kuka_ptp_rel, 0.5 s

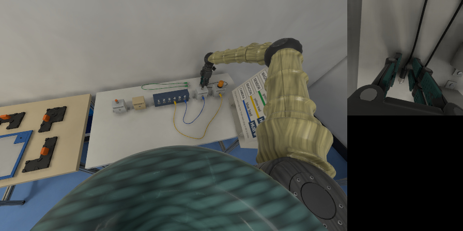R joints 93 41 48 64 -67 -56 -74, 878 -476 18, -1 0 -100, -100 3 1, 27. Torso joints 822. Base. Head -14 57. Camera 118 -18 798, 53 -13 -84, -24 -97 0

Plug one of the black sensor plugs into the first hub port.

PTP_REL {A1 0.19, A2 0.10, A3 -0.13, A4 0.32, A5 -0.18, A6 0.20, A7 0.25}
GRIP(2.7)
